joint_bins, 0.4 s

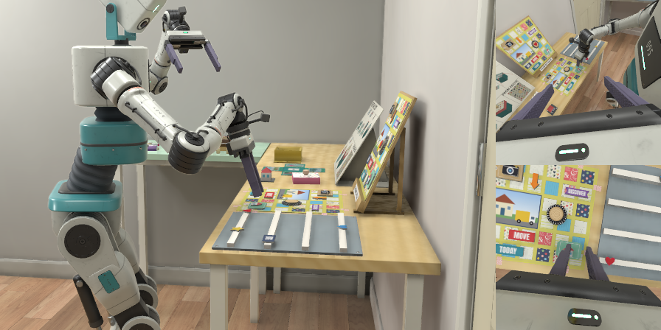R joints 44 41 -52 122 44 -106 76, 445 -206 854, 30 -10 -95, -31 -95 0, 37. L joints 66 65 -12 131 -58 88 2, 316 153 1198, 27 -71 -65, -94 -33 -2, 128. Torso joints 352. Base. Camera 110 -1852 1236, 18 97 -18, 98 -18 0

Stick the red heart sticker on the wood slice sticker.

110 184 142 154 147 155 122 75 126 129 129 128 128 127 127 255 129 128 128 128
